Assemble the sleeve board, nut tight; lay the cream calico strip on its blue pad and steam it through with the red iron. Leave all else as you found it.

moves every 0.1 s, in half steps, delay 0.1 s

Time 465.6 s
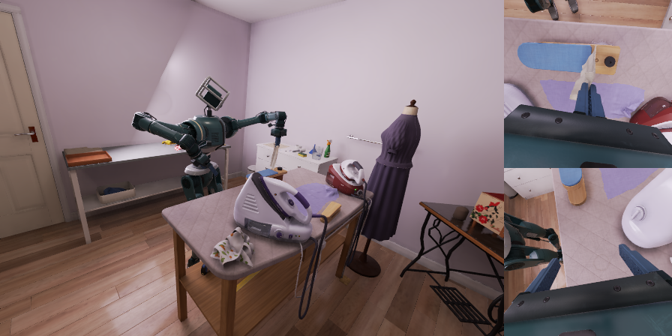C519 R449606525544580542568501426109e358546533 L553588620500600500583500556002e529545689

hold
hold
hold
hold
L498506496500502500500
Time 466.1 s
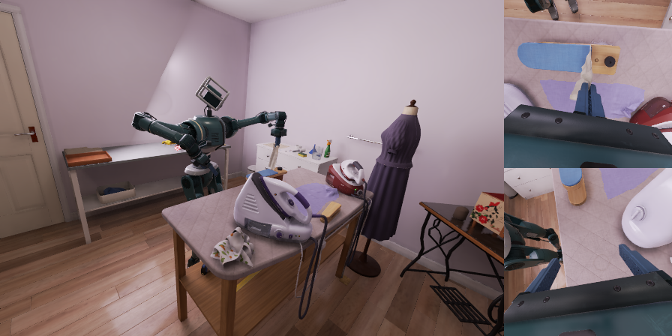C519 R449606525544580542568501426109e358546533 L553588620500600500583500556002e529545689

L498512490500504500500
L496522483500508500500e500502487
L492532478500508500500
L482544478500506500500
L473550480
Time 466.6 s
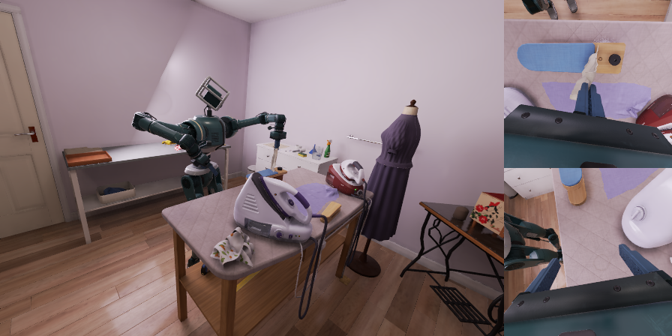C519 R449606525544580542568501426109e358546533 L551594616500600500586500551002e529546687

L464552478
L458552476
L455552476
L454550475
L454550475e499512479
